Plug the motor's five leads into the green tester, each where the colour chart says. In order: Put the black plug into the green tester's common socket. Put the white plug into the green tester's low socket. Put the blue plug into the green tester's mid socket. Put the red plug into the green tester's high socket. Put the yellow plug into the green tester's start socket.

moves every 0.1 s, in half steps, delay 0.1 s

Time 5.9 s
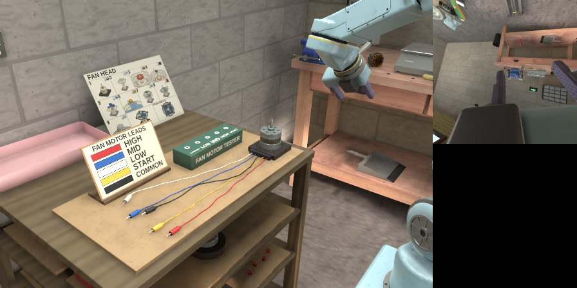C526 R590581479563573526437529572072e599510402

hold
B500495500
B500482500
B500467500
B500458500
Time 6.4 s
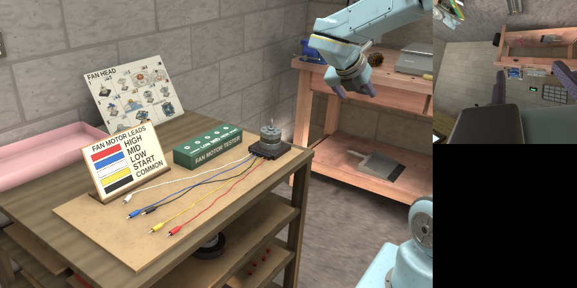C526 R597581486563573526437529572072e604510407

B500459500
B500469500
B500486500
hold
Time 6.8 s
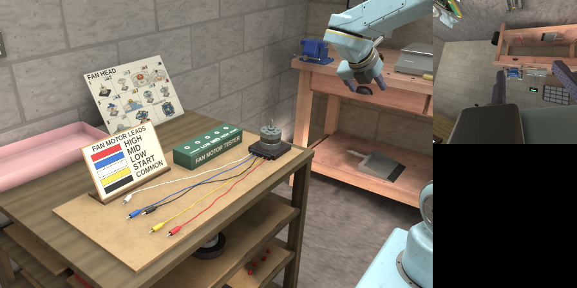C526 R604581495563573526437529572072e612511418

hold
hold
hold
hold
R496502500500502500460
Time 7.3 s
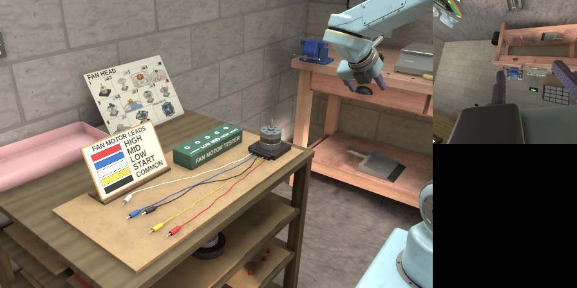C526 R603581494563573526437529572072e612510417

R490504501500506500460
R472506499502516498460
R456510498502524496460
R444516501502530496468
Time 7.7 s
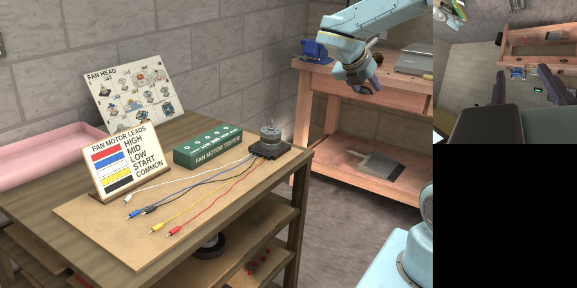C526 R597582494567572519446529579037e609511424

R438518500504536496500
R434520500504538496500
R432520499504538496500
R434518498502538496500
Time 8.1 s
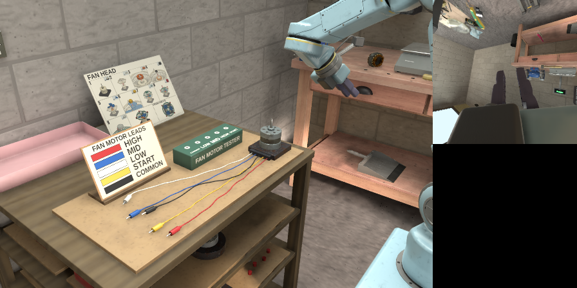C526 R583587494572570502470527591019e600516440

R434520498502538496500
R434520500504536496500
R434520498504538496500
R434520498502538496500
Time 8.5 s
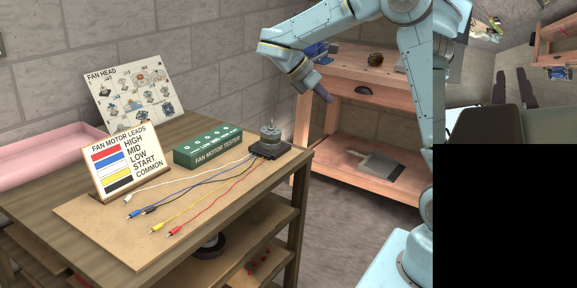C526 R568591493572568483498525597019e589523452

R434522500502538496500
R432522497502536496500
R434522498504538496500
R434522498504538496500
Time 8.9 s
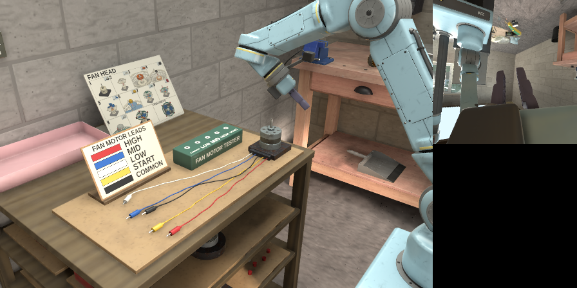C526 R552596493565566463531522593019e578532461

R434522498502538496500
R432522497502538496500
R434522500504536496500
R434522500504538496500
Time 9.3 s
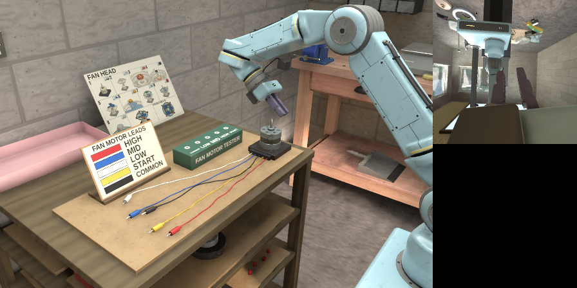C526 R537601492554566448556518581019e569542467

R432524497502538496500
R434524498502538496500
R436524500504538496500
R436526500504538496500
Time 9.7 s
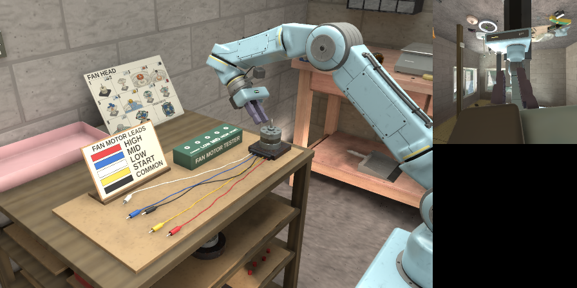C526 R524606492542566437575514564019e562551471

R434526500504538496500
R434526500504538496500
R436526500502538496500
R438526500502538496500
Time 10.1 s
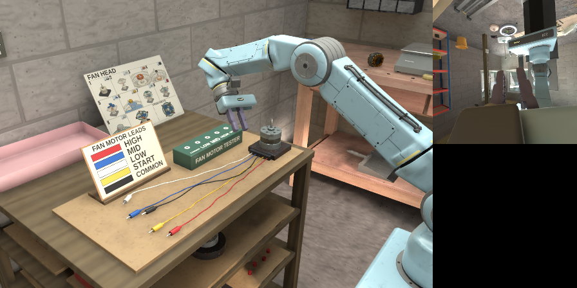C526 R508613492522566428592509537019e554560472

R438526502504538498500
R436528500504538498500
R438530500504538496500
R440530502504538496500
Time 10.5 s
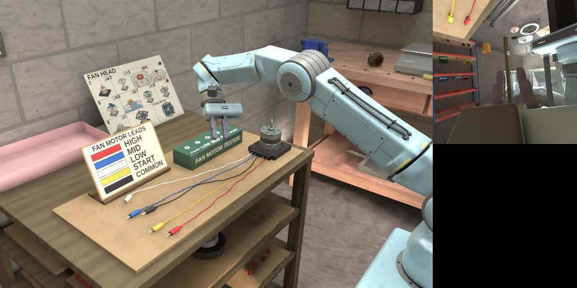C526 R495618492506568427599506514019e547567470

R442530502504538496500
R442532502502540496500
R444532501502540496500
R446532501504538498500
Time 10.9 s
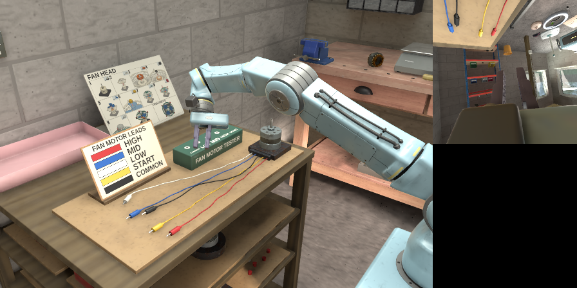C526 R481626492485570431598502481019e541573466

R446534501504538496500
R449536503504538496500
R452540501504538496500
R456540500504540496500
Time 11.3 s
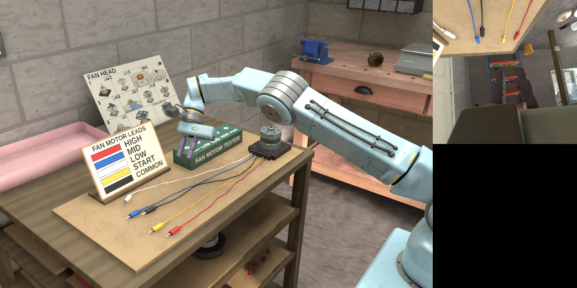C526 R471633492471573438591501458019e536577461

R458542500504538496500
R464546501504538496500
R472546499502534498500
R480536498502528498500
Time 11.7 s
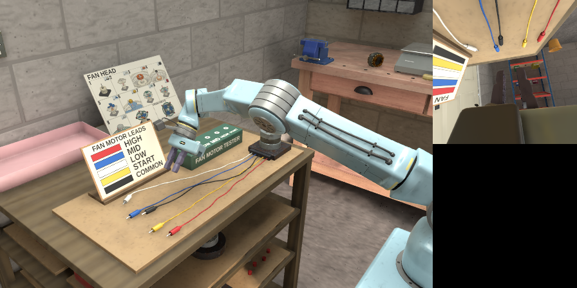C526 R463644492456576452574500432019e531579454

R488530499502522498500
R494520499502512498500
R498510500502506500500
R500504500500502500500
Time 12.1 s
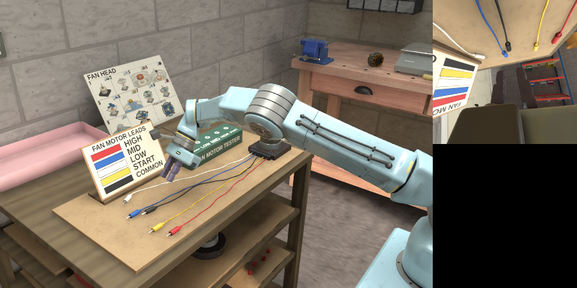C526 R461648492452576457567500426019e529579451

hold
hold
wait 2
R494508495
R487518489
